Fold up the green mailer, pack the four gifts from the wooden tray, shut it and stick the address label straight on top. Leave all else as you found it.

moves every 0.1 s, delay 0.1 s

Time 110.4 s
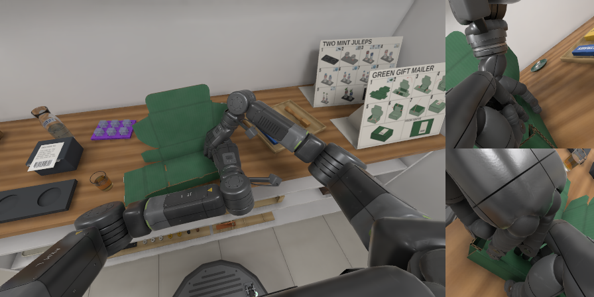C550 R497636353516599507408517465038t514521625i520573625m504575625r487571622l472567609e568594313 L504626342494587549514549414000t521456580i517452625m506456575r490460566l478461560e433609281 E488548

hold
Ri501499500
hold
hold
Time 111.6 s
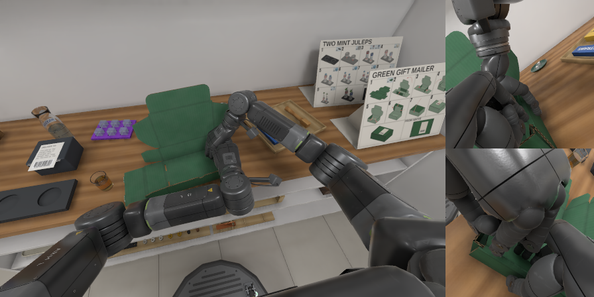C550 R499636354516598507408517465031t515528624i521573625m504575625r487571622l472569610e568595313 L504626342494587549514549414000t521456580i517452625m506456575r490460566l478461560e433609281 E488548

R505505503 L496515500i500504498
R506505503500501498500 Li500504498
R507506504 Li500504498
R507506504 Li500504498
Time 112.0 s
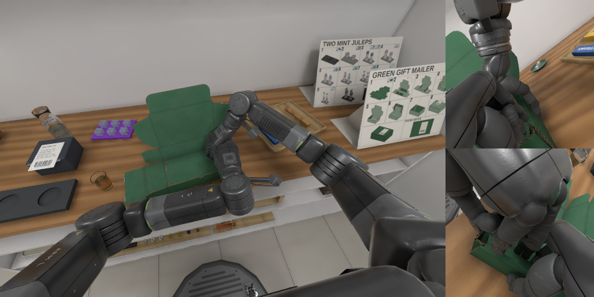C550 R499636354516598507408517465030t515529624i521573625m504575626r487571621l472568610e569595313 L504626342494587549514549414000t521456580i517451625m506456575r490460566l478461560e434609281 E488548

Rt500503499r500499500 Li500504498
Li500504498
R506506503 Li500504498
Li500503498
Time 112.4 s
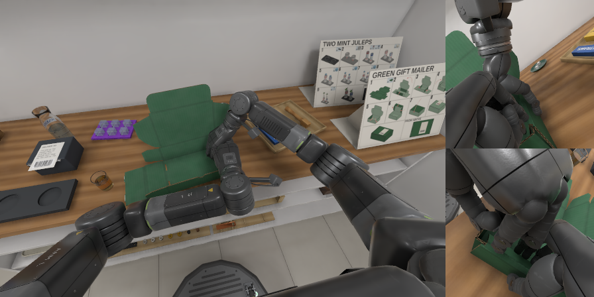C550 R499637355516598507408517465030t515530623i521574625m504575626r487571622l472568610e569595313 L504626343495587549514549414000t521456580i517451625m506456575r490460566l478461560e434609281 E488548

hold
Li500502499
hold
hold
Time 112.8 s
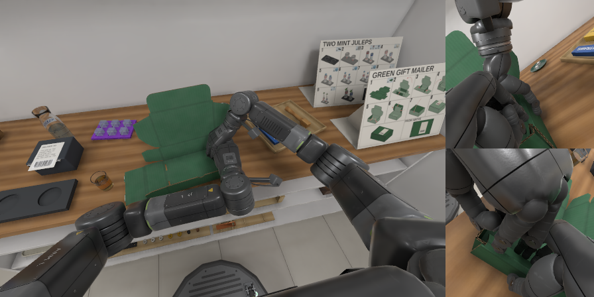C550 R499637354516599507408517465030t515530623i521574625m504575626r487571622l472568610e569595313 L504626342495587549514549414000t521456580i517451625m506456575r490460566l478461560e434609281 E488548

R504505503t500501500i500497500m500497500r500499500 Li500502499
R501503502t501500500i500499500m500499500r500499500 L495514501
R499502501t500499500i500501500m500501500r500501500l500501500 L495514502497500502500i500501499
R497500500500501499500 L495513502
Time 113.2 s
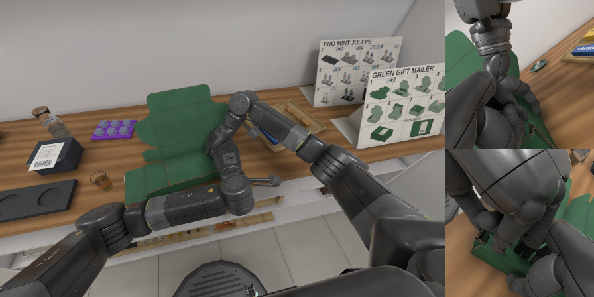C550 R499636354516598507408518465031t515529624i521575626m504576626r487572622l472568610e569595313 L504626342494587549514549414000t521456580i517451625m506456575r490460566l478461560e433609281 E488548

R495499500 Le497499500
R494498499499500500500 Li499500499
Li499499500
Rt500503499i500499500
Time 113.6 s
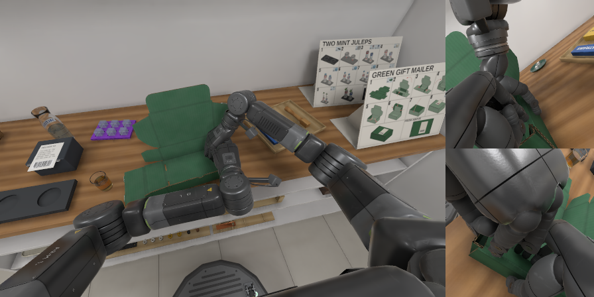C550 R498636354517598506408518465035t515526624i521576625m504576626r487572622l472569610e568595313 L504626342494587549513549414000t521456580i517451625m506456575r490460566l478461560e432608281 E488548

R498499501t500505499 L497515501
L497516501i499498500
Rt500506499 L497517501
Rt500507499m500499500 Li499498500
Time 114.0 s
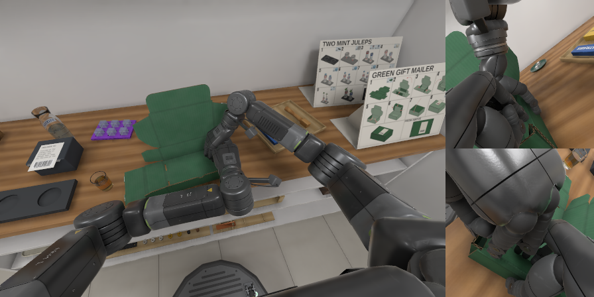C550 R498636354517598506408518465036t514525624i521575625m504576626r487572622l472569610e567594313 L504626342494587549513549414000t521456580i517451625m506456575r490460566l478461560e433608281 E488548

Rt501508498m500498500 Li499498500
Rt501509498m500497500 Li499498500
Li499498500
Rt501510498 Li499497500
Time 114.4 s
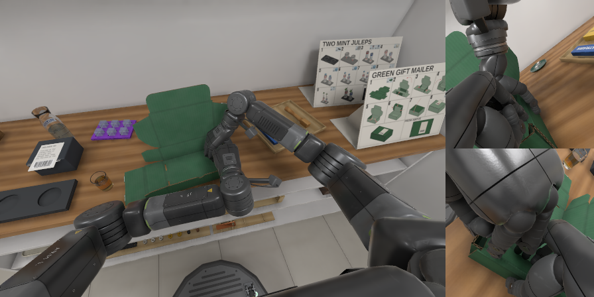C550 R498636354517598506408518465035t515525624i521575625m504575626r487572622l472569610e567594313 L504626342494587549513550414000t521456580i517450625m506456575r490460566l478461560e433608281 E488548

Rt501511497m500498500
R498500501t501501500i500495500m500499500r500495500l500494500
R499501501t500499500
R500501502i500498500r500495500l500494500 L495516503
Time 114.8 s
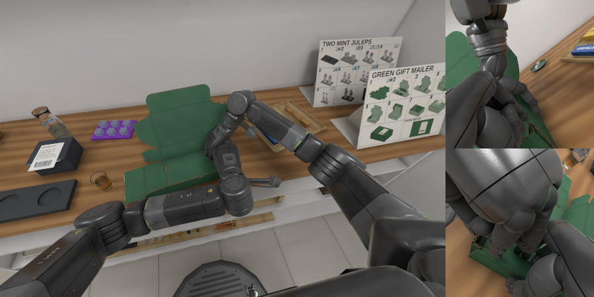C550 R498636354517598506408518465034t515525624i521573626m504574626r487570622l472566610e567594313 L504626342494587549513549414000t521456580i517450625m506456575r490460566l478461560e433608281 E488548

R502502503t502516496i500495498m500495498r500499500l500505500 L495515503
R503502503t503531490i500488497m500491497 Li499497500
R503503503t505539483i499481494m500489496r501496499
R501503502500500499500t504534485i499482495r501495499
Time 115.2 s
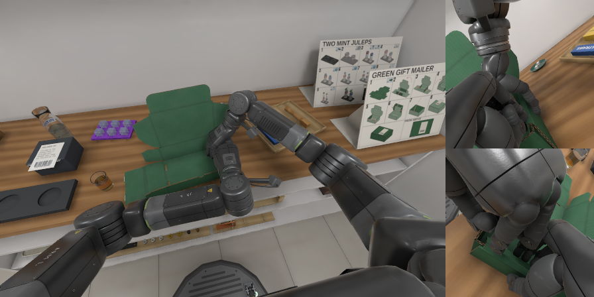C550 R499637355517598506408518466022t515532623i521568624m504569624r487568622l472569610e568594313 L504626342494587549513549414000t521456580i517450625m506456575r490460566l478461560e433608281 E488548

R500503501t504532485i499481494m500489497r501494498l500499500
R500503501i500481494l500498500 L496514503
R501504502 Li499496500
R502505502r500496499
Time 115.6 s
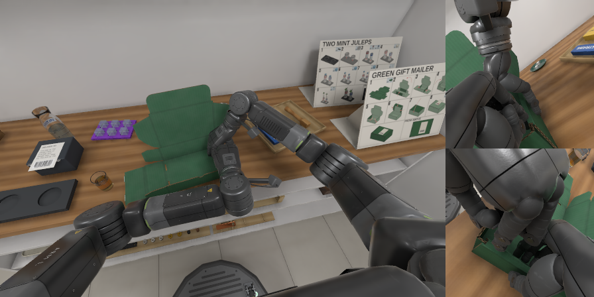C550 R500637355517598506408518465018t515534622i521567624m504568624r488566621l472568610e568594313 L504626342494587549513549414000t521456580i517450625m506456575r490460566l478461560e433608281 E488548

R503505503t504530486
R503506503
L496514503
hold
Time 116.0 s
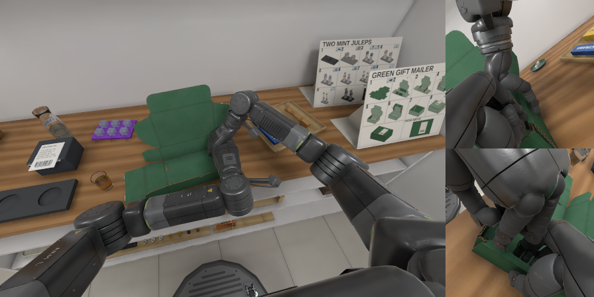C550 R500637355517598506408518465018t515535622i521567624m504569624r488566621l472568610e569594313 L504626342494587549513549414000t521456580i517450625m506456575r490460566l478461560e433608281 E488548

R503506503500501498500 Li499496500
hold
Rm501489496
hold
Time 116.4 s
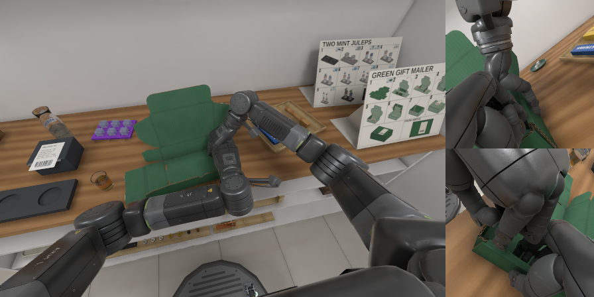C550 R500637355517598507408518465018t515535622i521567624m504569624r488566621l472568610e569594313 L504626342494587549513549414000t521456580i517449625m506456575r490460566l478461560e433608282 E488548

hold
R501504501t501515494i499490497m500494498r500498499
R498503501500501499500t499500500i499500500m499500500r500499500 L496513504
R496501500t500499500i500501500m500501500r500501500l500501500
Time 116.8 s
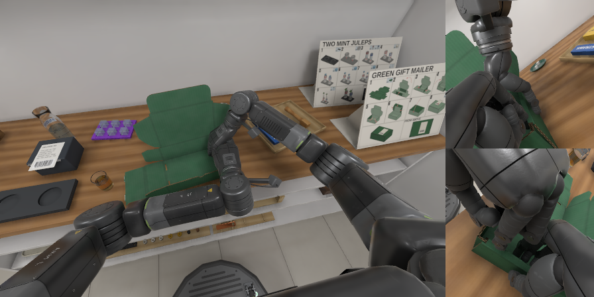C550 R500637355517598507408518466019t515534622i521568625m504569624r488566621l472568610e569594313 L504626342494587549513549414000t521456580i517449625m506456575r490460566l478461560e433608281 E488548

R495500500500500500500t500499500i500501500m500502500r500502500l500502500 L496512504
R494499499i500502500m500503500r500503500l500503500
R493498499499500501500t500501499i500503500m500503500r500503500l500504500 L496512503i498495501
R494498500t500502499i501503500r500503500
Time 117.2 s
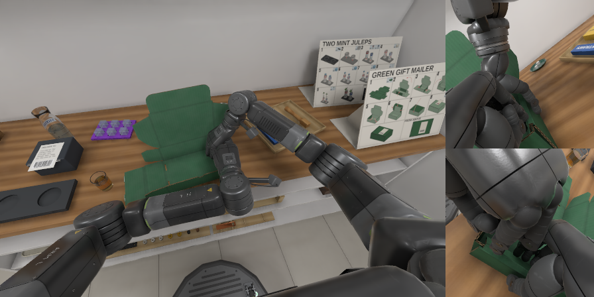C550 R498636354517598506408518466029t515527624i521571625m504572624r488569621l472571610e568595313 L504626342494587549513549414000t521456580i517451625m506456575r490460566l478461560e432608281 E488548

Ri501503500m500499500l500502500 Li498494501
Rt500506498 L496514502
Rt500508497 L496515502
Rt500509497i500498500m500498500 Li498494501
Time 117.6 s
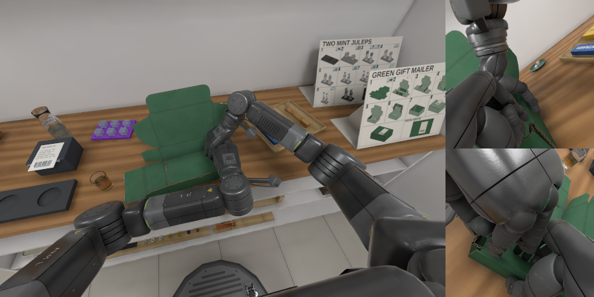C550 R498636354516598506408517466033t515525624i522573625m504572625r488571621l472573610e567595313 L504626342494587549513549414000t521456580i517450625m506456575r490460566l478461560e432608281 E488548

Rt500510497i499496500 L496515503i498494501
Rt500511497
Rt500512497i500498500
hold
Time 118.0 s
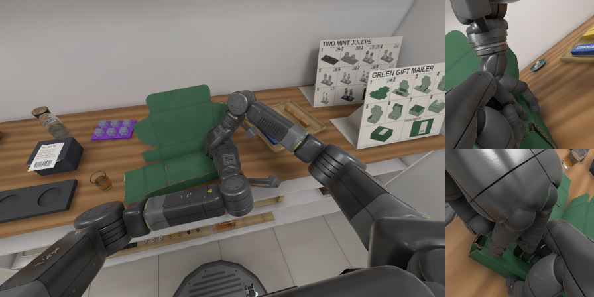C550 R498636354516598506408517466030t515525623i521570625m504571625r488571621l472573610e567595313 L504627342494587549513549414000t521456580i517449625m506456575r490460566l478461560e432608281 E488548

Rt501513497
Rt501514497i500498500
R497499501t500499501i499502501m500499501r500496500l501495500
R498500501t501511498i499494499m500497499l501496500
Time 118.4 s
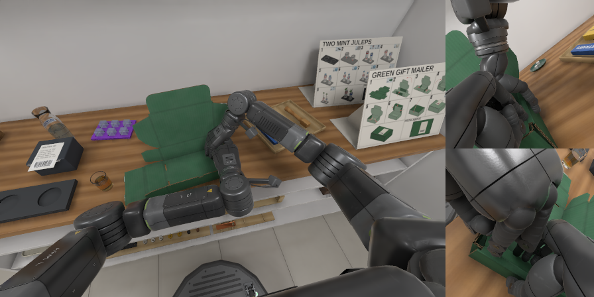C550 R498636354516598506408517466030t515525624i521571625m504571625r488570621l472571610e567595313 L504627342494587549513549414000t521456580i517449625m506456575r490460566l478461560e432608281 E488548

R499501502t503526492i499486497m500493498
R501502502500500499500t504539484i500481494m500491497 L496513504
R501502502 L496513504
R499502501t504535484i499485495m500493498r500496500l500496499
